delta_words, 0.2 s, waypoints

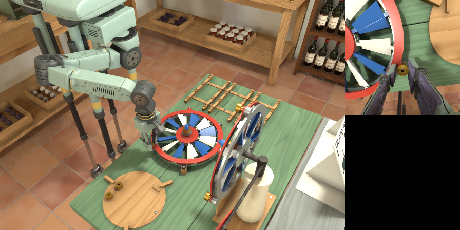R -123 835 724, 1 100 -1, -71 0 -70, 23. Base. Camera 907, -3 69 72, 100 5 0

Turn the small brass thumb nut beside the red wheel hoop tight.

R left 1 away 1 tipaway 1 cw 31 close 10
